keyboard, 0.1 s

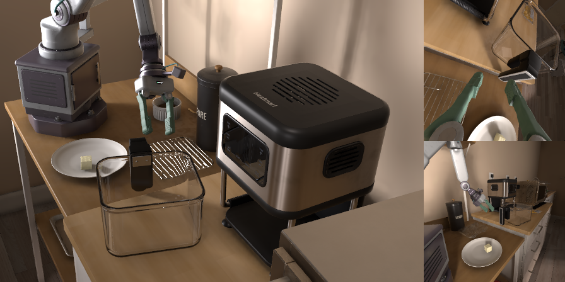R -102 628 1139, 14 74 -66, -82 -28 -50, 45. Camera 1548, 2 50 87, 100 -4 0

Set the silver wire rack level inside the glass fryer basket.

> d9 f3 w10 q8 j5 x25
